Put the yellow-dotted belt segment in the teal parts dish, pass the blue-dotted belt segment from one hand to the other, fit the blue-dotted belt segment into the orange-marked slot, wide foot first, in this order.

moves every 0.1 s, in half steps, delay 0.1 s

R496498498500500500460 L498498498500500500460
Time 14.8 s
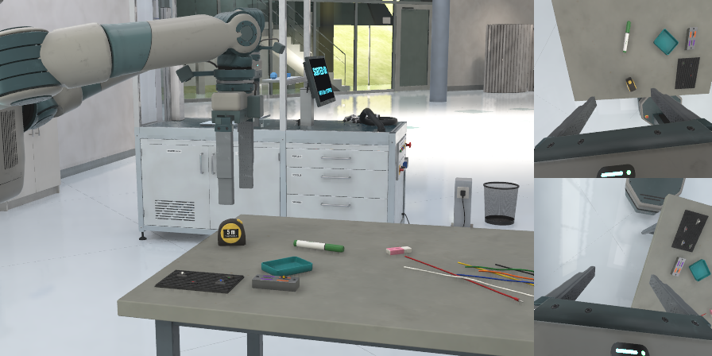C510 R487560551500600500520500598128e411504512 L488550715500600500480500402128e423497768

R490504503500510500460 L502510478500500496460
R479514512500524500460 L510528445497502488460
R469524518500536500460 L517544414496502480460
R464530521500542500466 L522548402494502476460
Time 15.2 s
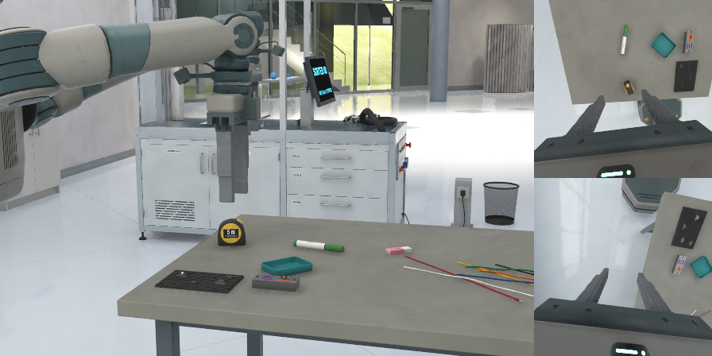C510 R485562552500600500529500596053e411504512 L489553709504600499479500402072e424497767

R464530521500544500500 L522550398494502476462e532506469
R464528521502544500500 L522550400492504477500e533506467
R464528521502544500500 L522550400492504477500
R464528523502544500500 L522550400492502477500
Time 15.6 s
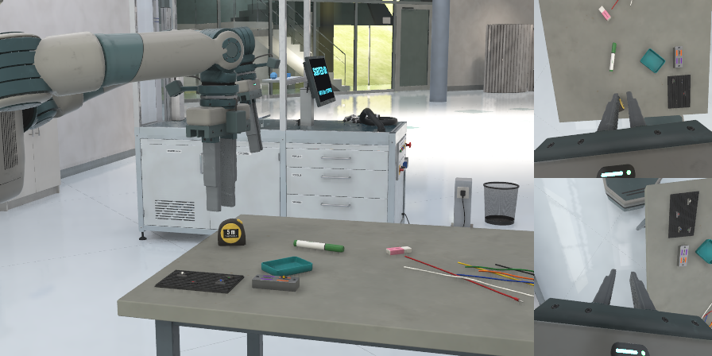C510 R479567556500600500554500584033e409505509 L494563691518598496478500402019e429499763

R464528523500544500500 L522550400494502478500
R464528523500544500500 L522550400494502476500
R464528521500544500500 L522548400494504476500e544514446
R464528521502544500500 L522550400492504477500e544516442
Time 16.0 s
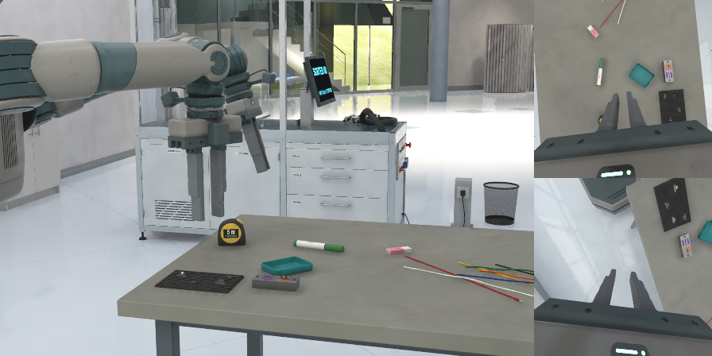C510 R473573561500600499575500567033e407507506 L498572674531595493477500403019e436501755

R464528523502544500500e498504496 L522548402492504477500
R464528523500544500500 L522550402492502477500
R464528523500544500500 L522548402494502476500
R464528523500544500500 L522548402494502476500
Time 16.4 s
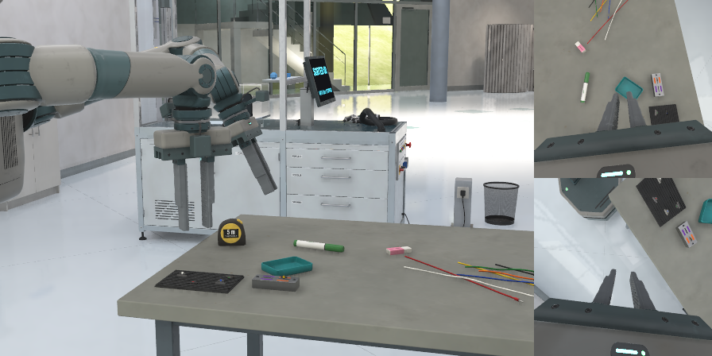C510 R467578565500600499590500544033e406507505 L502582656544589488475499403019e444504744

R466528523502544500500 L522548402494504476500
R464528523502544502500 L522548402494504476500e542544420
R464528523502544502500 L522548402492502477500e539546415
R464528523500544500500 L522548402492502477500
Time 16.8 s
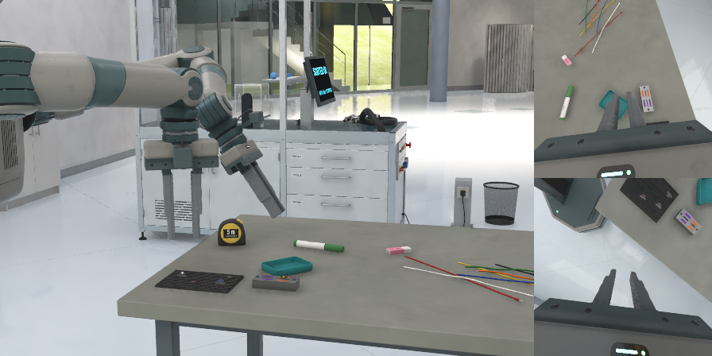C510 R461584569500600500598500517033e406508504 L507591638555582484473500404019e452510731

R464528523500542500500 L523550406494502476500
R466528523500542500500 L521554410494502476500
R464528523500544500500 L516558428494502480500
R464528523500544500500e506504506 L510564455e510562451
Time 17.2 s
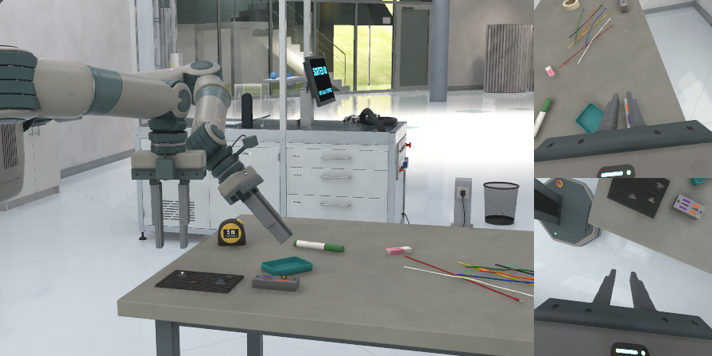C510 R455589573500600500600500491033e406510504 L510600621565573481472500404019e458520716

R472520520500534500500 L505552482e506544473
R483510513500520500500 L502530496e503522486
L500508500500500498500
hold
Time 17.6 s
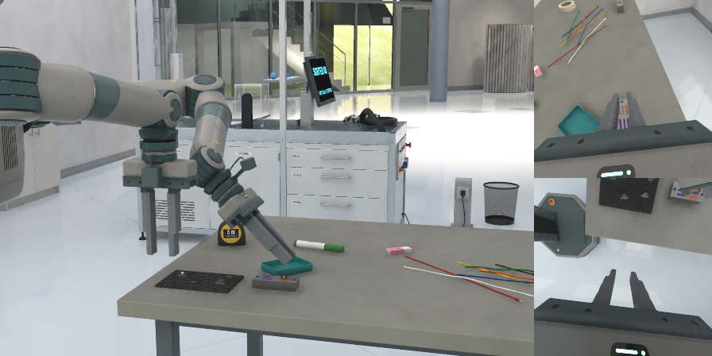C510 R451593576500600499596500472033e407510505 L512609617567571480471500404019e459528709

L498498502
hold
L498498502
hold
R498496502 L496496502
hold
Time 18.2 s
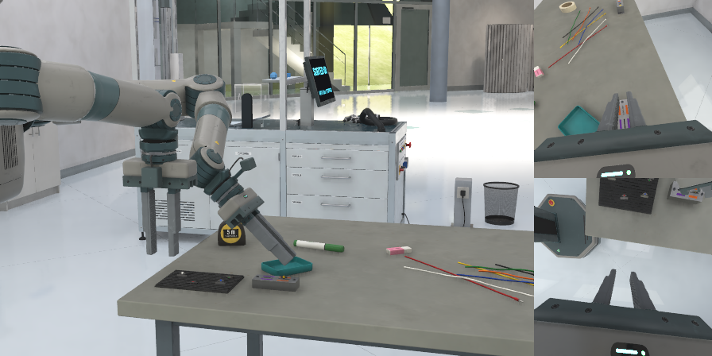C510 R451593576500600500596500471033e407510505 L512609617568571480471500404019e459528709

hold
hold
L495514508
L491530513
L489538515
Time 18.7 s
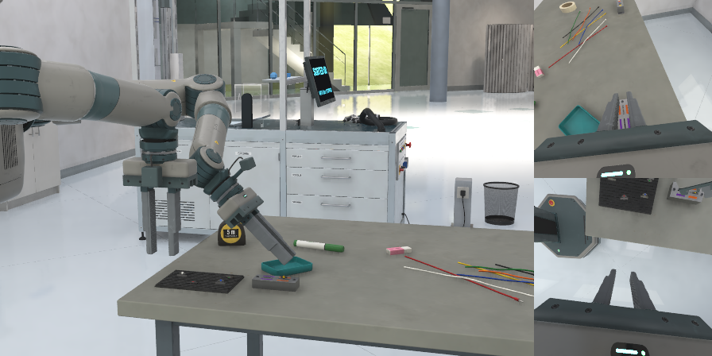C510 R451593576500600500596500472033e407510505 L511609617568571480471500404019e459529710

L491534511
L496526504
R496498500 L496522502
L498512500
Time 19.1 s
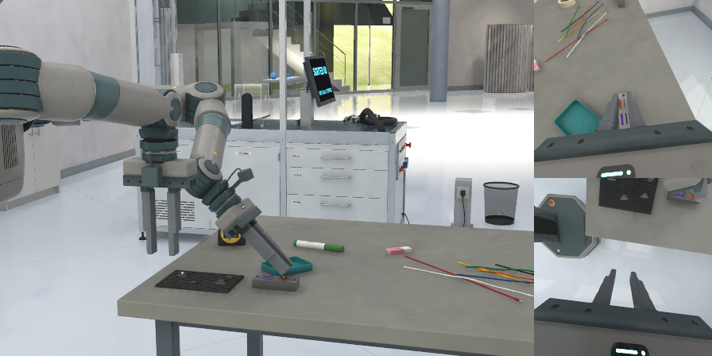C510 R451593576500600500596500472033e407510505 L510616619568571480471500404019e459534711

hold
hold
hold
L498498500500500500493
hold
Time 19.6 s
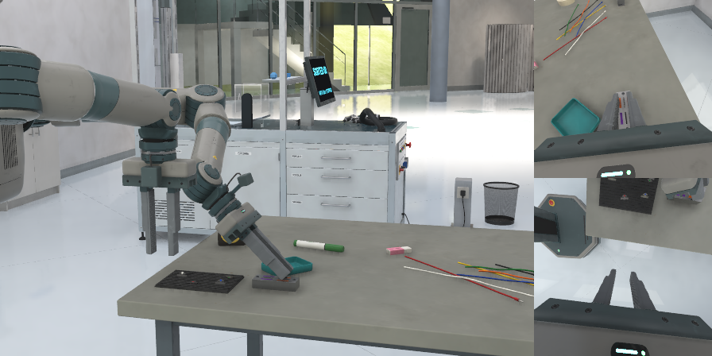C510 R450593576500600500596500472033e407510505 L510617619568571480471500404019e459535711

L498498500500500500496
hold
L498498502500500500497
hold
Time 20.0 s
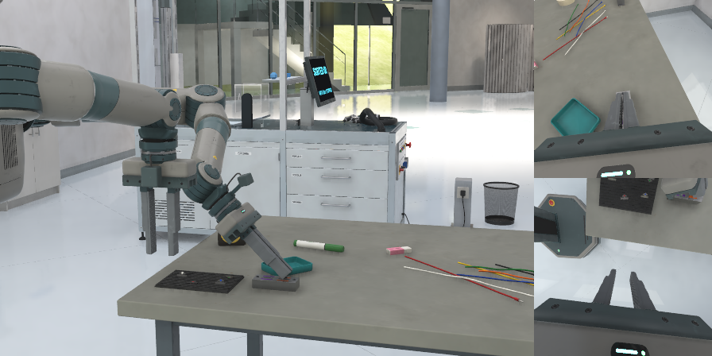C510 R450593576500600500596500472033e407510505 L510618619568571480471500404005e459535711

hold
hold
L498486502e502486494
L498474504
L500462522
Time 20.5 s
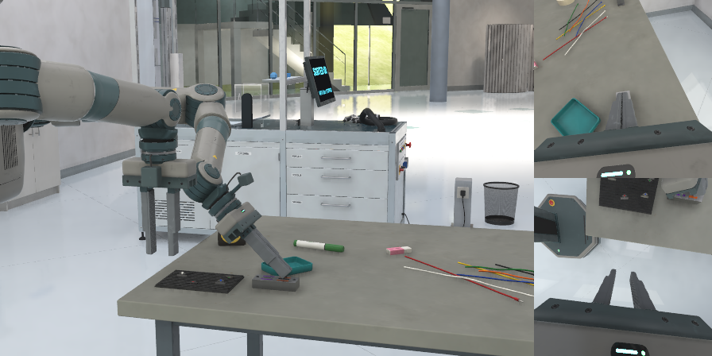C510 R450593576500600500596500472033e407510505 L510617619568571480471500404001e459535711

L502460548
L504470578
L506482600e477482588
L505494612e470490599
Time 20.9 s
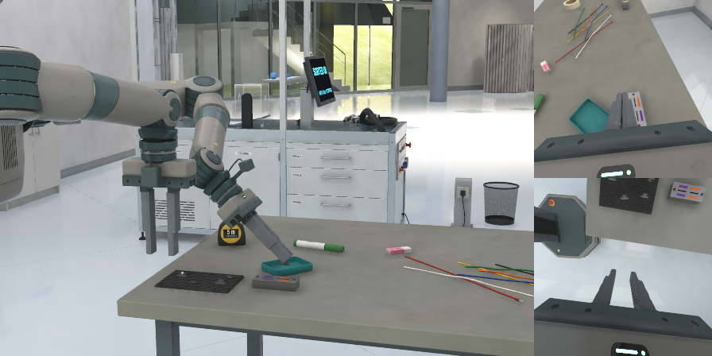C510 R450593576500600500596500472033e407510505 L511611629568571480471500404001e458530718

L505500610e467494593
R498498500 L503516592e470506579
L503530566
L499530536
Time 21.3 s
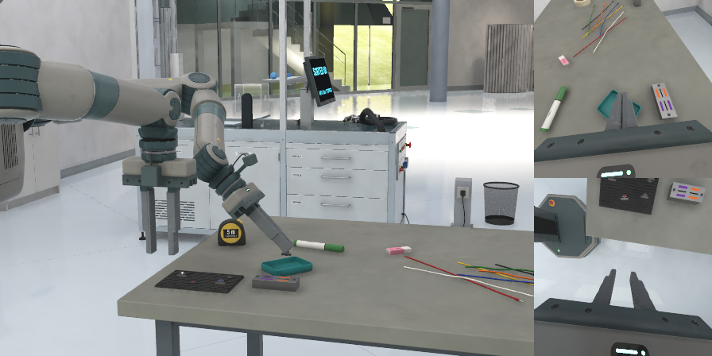C510 R450592576500600499596500472033e407510505 L512612647568571480471500404001e452528735

L499516514
hold
hold
hold
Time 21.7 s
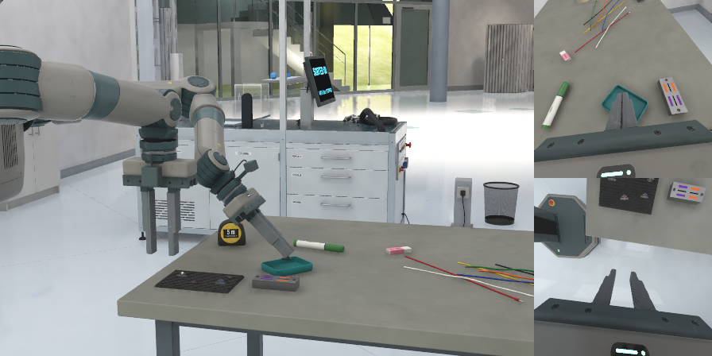C510 R451593576500600499596500472033e407510505 L512615650568571480471500404001e451531739

L498498500
hold
hold
L498498498
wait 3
L498512500
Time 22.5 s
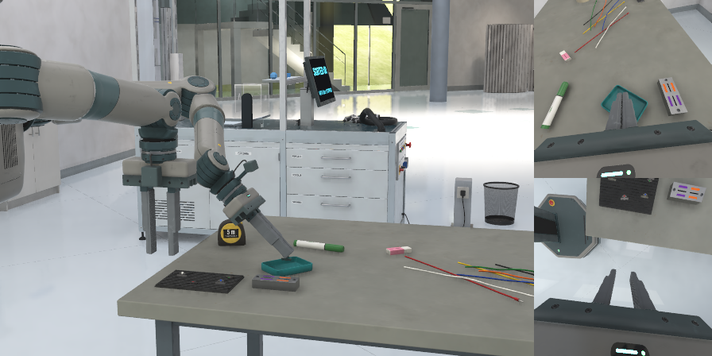C510 R450592576500600499596500472033e407510505 L512615650568571480471500404001e451531739

L498526500
L498528500
L498520500
hold
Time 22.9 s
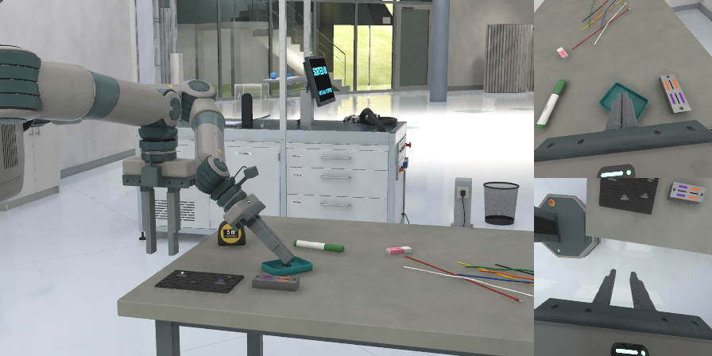C510 R450592576500600499596500472033e407510505 L512619650568571480471500404001e451533738

hold
hold
L498498500500500500518
hold
hold
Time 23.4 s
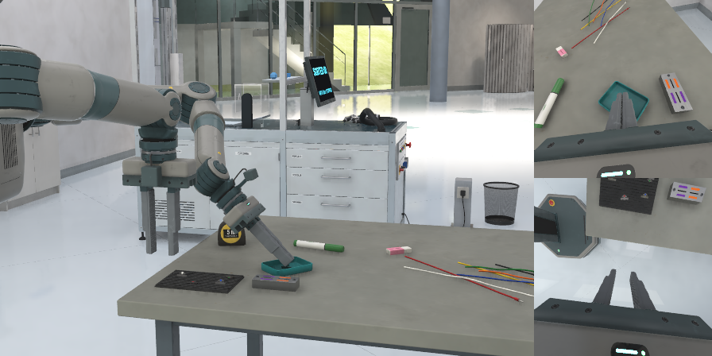C510 R450592576500600499596500472033e407510505 L512620650568571480471500404013e451535738

hold
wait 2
R503502512 L498476500
R508506523 L496450500e500464504
R513508533 L492416503498500500500e495442510
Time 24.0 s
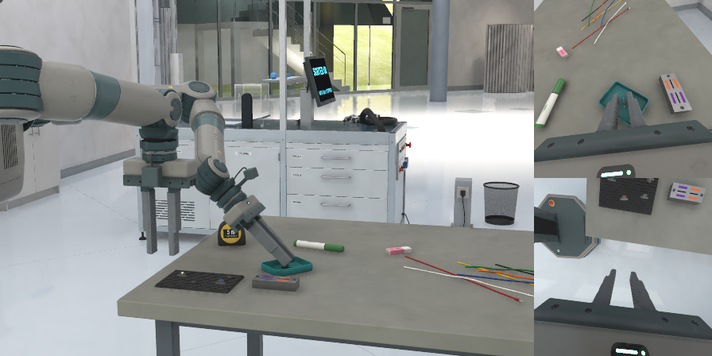C510 R451593577500600500596500472033e407510505 L512618650568571480471500404019e451534738

R517510539 L482400505494500500500e488438521
R525516556 L470412506482500505500
R534524578 L458438507469500511500
R542530593 L451462510459500513500
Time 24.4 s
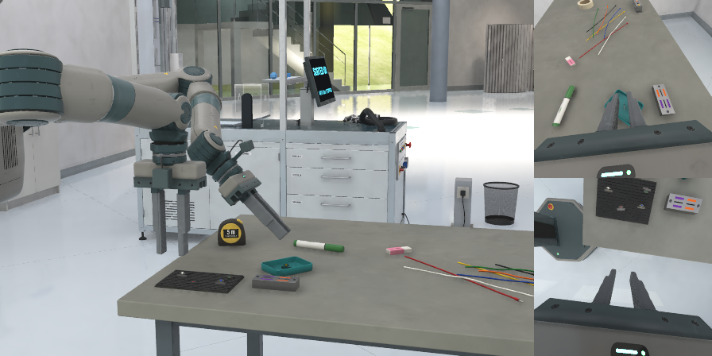C510 R455595585500600500596500471033e412511511 L509603650567570475471494404019e448524743

R544530599 L447472512457500513500
R544530597e556522594 L443474511455500512500
R544530595e550520594 L439474511455500512500
R544530593 L437472511455500512500
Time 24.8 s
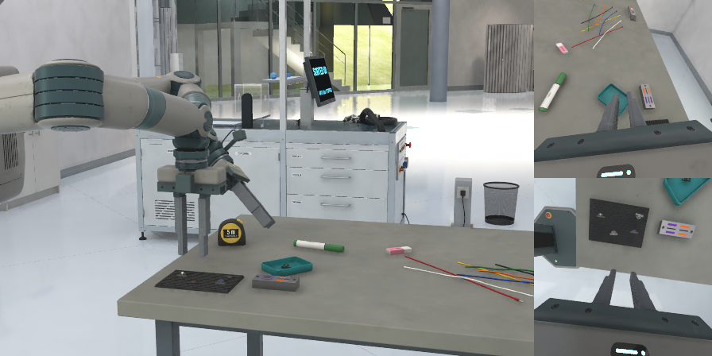C510 R463601602499600499596501471033e423515527 L500598653561566457474466410019e439527758

R542532593 L439470511455502514500
R537542581 L439470511457502513500
R529552566 L443472511459502511500e433522562
R519562541 L458480507471500508500
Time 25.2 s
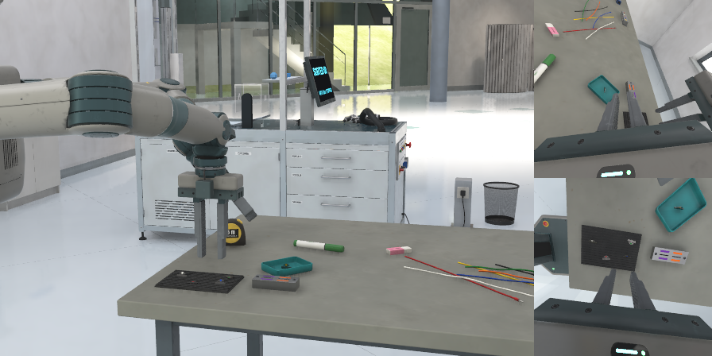C510 R471608618499600499596501472033e431520544 L489593655556557440477441423019e426533772

R510560519
R502544504
hold
hold
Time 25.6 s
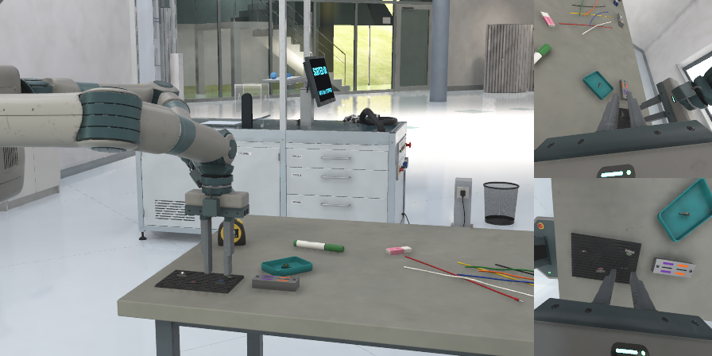C510 R473618622499600499596500472033e433527551 L485591656554553435479433429019e420535777

hold
hold
hold
R498498498
L498498496
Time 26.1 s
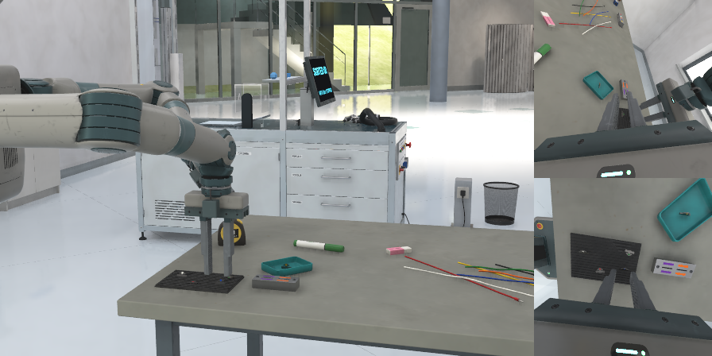C510 R473618622500600499596500472033e433527551 L485591656554553435479433429019e420535777

R496498496 L498498494
hold
R498498496
hold
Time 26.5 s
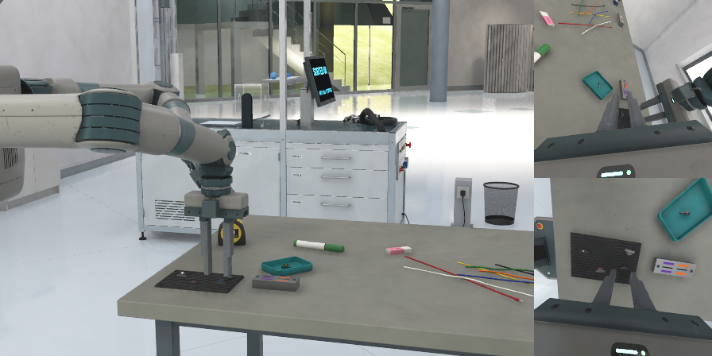C510 R473618622500600499596500472033e433527550 L485591655554553435479433429019e421535777

hold
hold
R498512498
R500526498
R500534498
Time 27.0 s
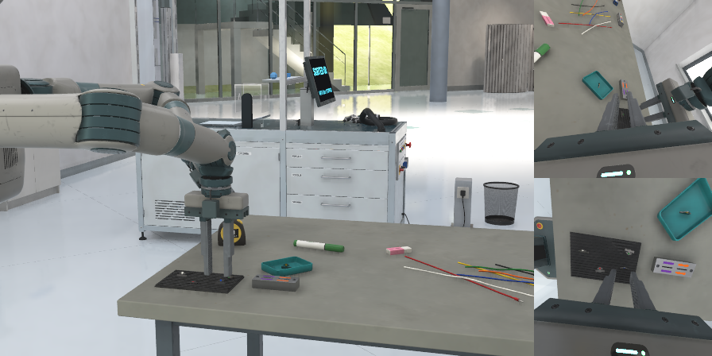C510 R473618622500600499596500472033e433528550 L485591655554553435479433429019e421535777

R500528498
hold
R498504500
hold
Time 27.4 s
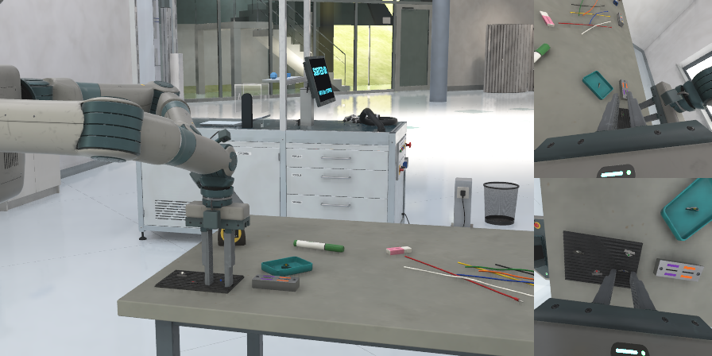C510 R473624622500600499596500472033e433531551 L485591655554553435479433429019e421535777

hold
R498500500502500500497
hold
R498500498500500500497
hold
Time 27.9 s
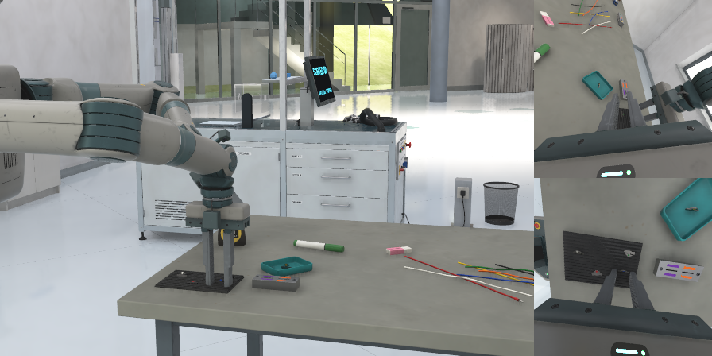C510 R473624622500600500596500472030e433531551 L485591655554553435479433429019e421535777

R498500498500500500497
hold
R498500498500500500497
hold
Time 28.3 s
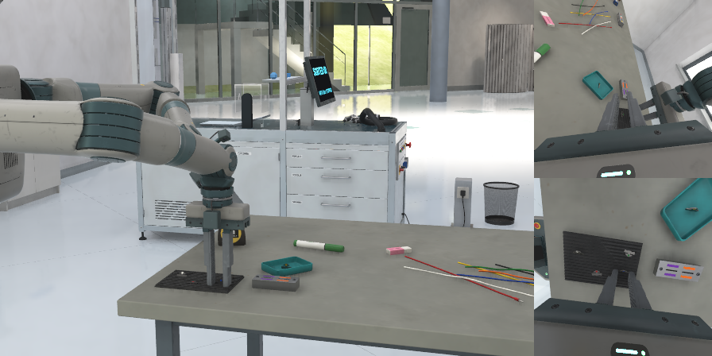C510 R473624622500600500596500472025e433531551 L485591655554553435479433429019e421535777

hold
hold
R496488498502500500500 L490498475
R496476498508500497500 L484498451
R498462500520500494500 L479498433
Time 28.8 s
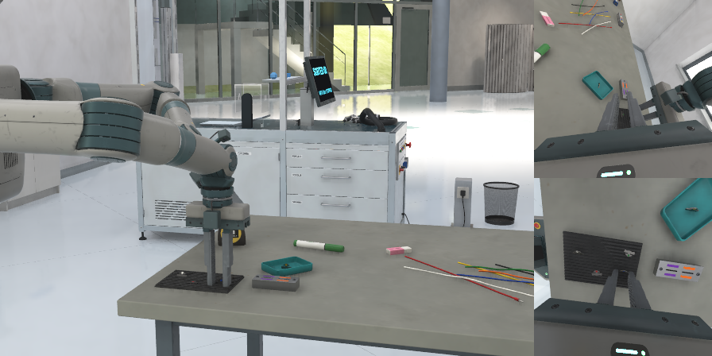C510 R473624622500600500596500472024e433531551 L485591655554553435479433429019e421535776

R498456498533500489500 L478496430e550518452
R498452498541500489500 L476496432e550512450
R496452498543500487500 L476496432
R498452502545500486500 L479502435
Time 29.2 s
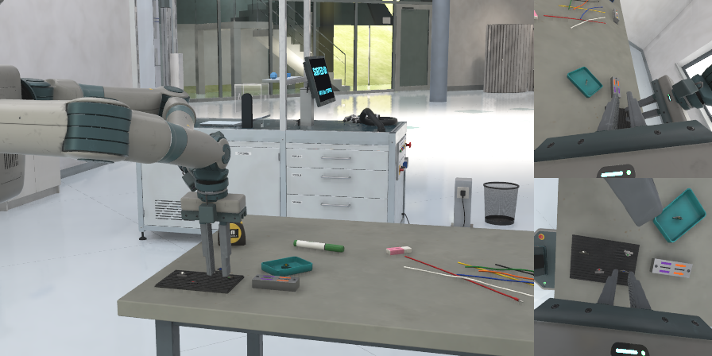C510 R473617622505599516596500472024e429530538 L482591643554553435479433429019e430538768

R496452502545500486500 L481508443
R496452500545500488500 L484514453
R496452498543500489500 L487516463
R498466498529500492500 L490520471
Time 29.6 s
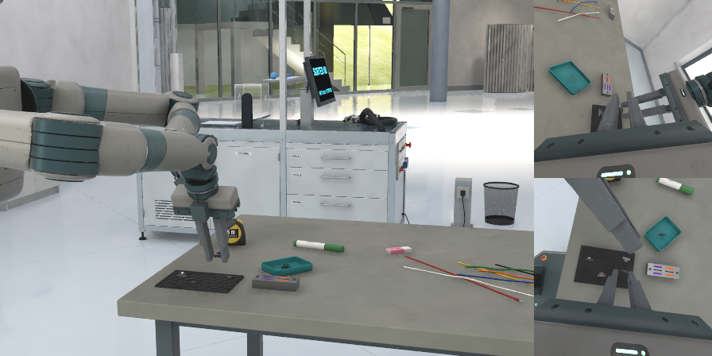C510 R473608622513590542596499471024e421535522 L479593632554553435479433429019e437542760

L492520477
L493516487
R498498502
L498500498
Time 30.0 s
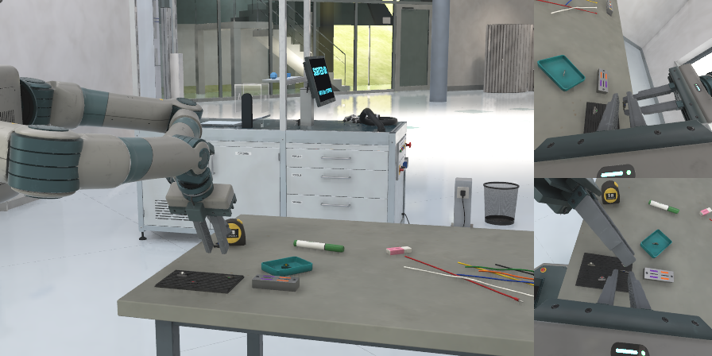C510 R473604622516583553596500471024e417538515 L477596628554553435479433429019e439546756

hold
L498498498
hold
hold
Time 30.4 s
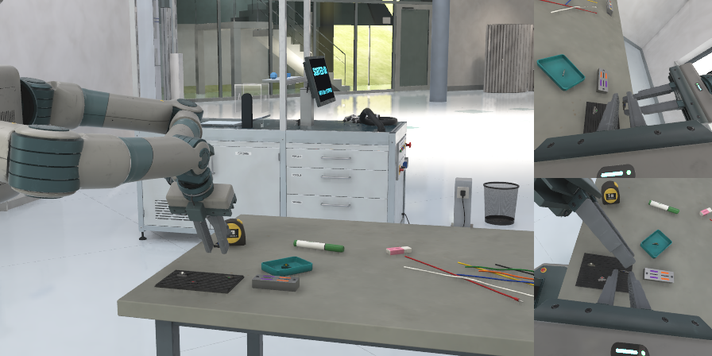C510 R473604622516583553596500471024e417539515 L477597628554553435479433429019e439547755

L498498502
R496500502
L496498502
hold
L498498500
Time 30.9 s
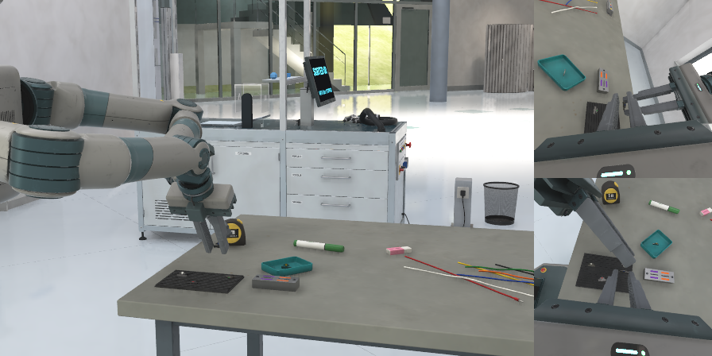C510 R473604623516583553596500471024e417539515 L477597628554553435479433429019e439547756

hold
hold
L496506494
L491514489e507510487
L491518487e509512485
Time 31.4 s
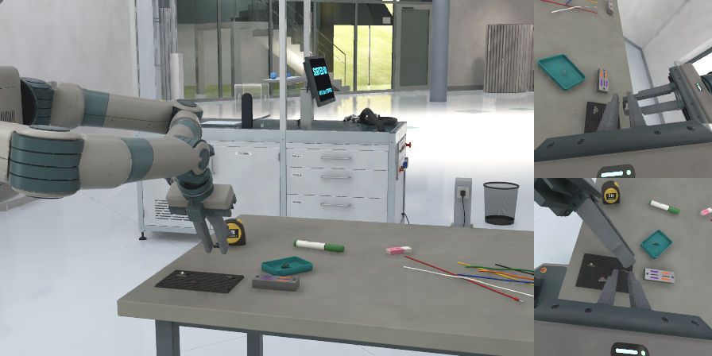C510 R473604623516583553596500471024e417539515 L477597628554553435479433429019e439547756

L493514487
L495512488
L495508490
L496504494
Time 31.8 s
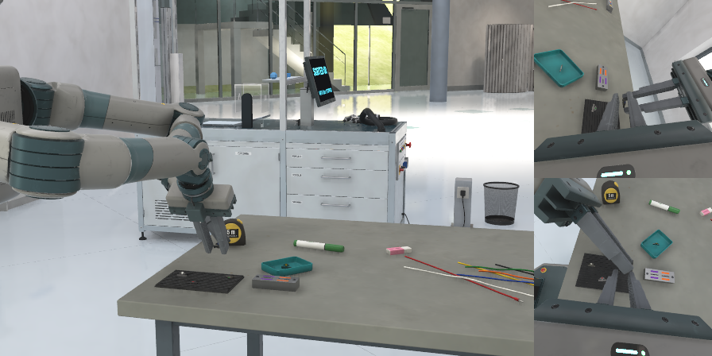C510 R473604623516583553596500471024e417539515 L476600626554553435479433429019e440549753

hold
hold
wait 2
L498498498500500500493
hold
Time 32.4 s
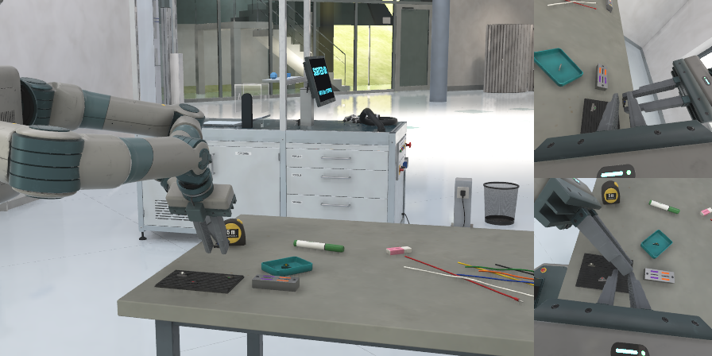C510 R473604623516583553596500471024e417539515 L476601625554553435479433429019e441550753

L498498500500500500496
hold
L498500500500500500497
hold
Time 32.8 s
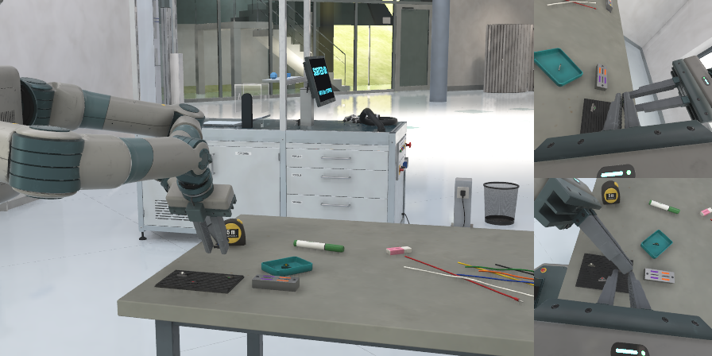C510 R473604623516583553596500471024e417539515 L476601625554553435479433429002e441550753

hold
hold
R498496498502500500514 L498498500500500500497
hold
hold
